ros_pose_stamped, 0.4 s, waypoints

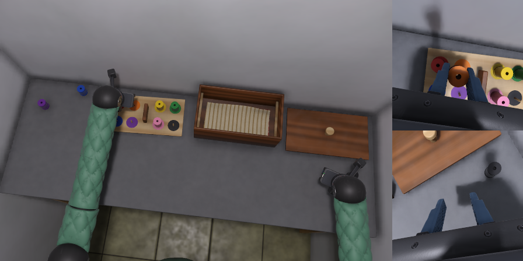R 567 -585 108, 38 -17 -91, -42 -91 0, 44. L 872 149 98, 41 -7 -91, -18 -98 -1, 29. Camera 363 -103 1288, 30 -1 -95, -2 -100 1
right_pose: {position: {x: 0.5668, y: -0.5847, z: 0.1083}, orientation: {x: 0.953, y: -0.213, z: 0.210, w: 0.044}}
right_gripper: {position: 0.0443}
left_pose: {position: {x: 0.8716, y: 0.1492, z: 0.0980}, orientation: {x: 0.973, y: -0.091, z: 0.213, w: 0.016}}
left_gripper: {position: 0.0294}

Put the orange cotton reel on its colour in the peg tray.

right_pose: {position: {x: 0.5556, y: -0.6645, z: 0.0983}, orientation: {x: 0.952, y: -0.217, z: 0.211, w: 0.047}}
left_pose: {position: {x: 0.8763, y: 0.1291, z: 0.0830}, orientation: {x: 0.972, y: -0.093, z: 0.214, w: 0.017}}
left_gripper: {position: 0.0257}
